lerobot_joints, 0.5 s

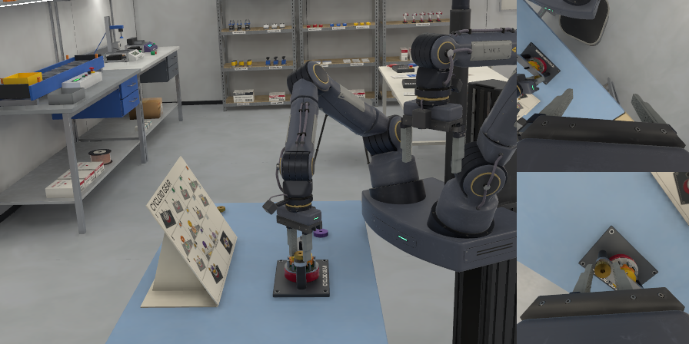R joints -21 60 19 79 -38 61 -143, 482 70 103, 0 0 -100, 34 -94 0, 36. L joints -21 -11 -22 97 -25 93 16, 311 351 382, 0 0 -100, -31 95 0, 110. Torso joints 583. Base. Camera 1111 1427 775, -35 -89 -29, -92 38 -5
{"right_j1.pos": -21.4, "right_j2.pos": 60.0, "right_j3.pos": 18.6, "right_j4.pos": 78.9, "right_j5.pos": -38.5, "right_j6.pos": 60.8, "right_j7.pos": -142.6, "right_grip.pos": 33, "left_j1.pos": -20.7, "left_j2.pos": -11.4, "left_j3.pos": -21.6, "left_j4.pos": 96.6, "left_j5.pos": -24.5, "left_j6.pos": 93.3, "left_j7.pos": 15.9, "left_grip.pos": 100, "t1.pos": 582.9, "forward.pos": 0.0, "left.pos": 0.0, "turn_left.pos": 0.0}

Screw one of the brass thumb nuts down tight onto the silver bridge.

{"right_j1.pos": -21.9, "right_j2.pos": 59.7, "right_j3.pos": 17.8, "right_j4.pos": 79.3, "right_j5.pos": -38.0, "right_j6.pos": 60.2, "right_j7.pos": -139.6, "right_grip.pos": 17, "left_j1.pos": -20.7, "left_j2.pos": -11.4, "left_j3.pos": -21.6, "left_j4.pos": 96.6, "left_j5.pos": -24.5, "left_j6.pos": 93.3, "left_j7.pos": 15.9, "left_grip.pos": 100, "t1.pos": 582.9, "forward.pos": 0.0, "left.pos": 0.0, "turn_left.pos": 0.0}
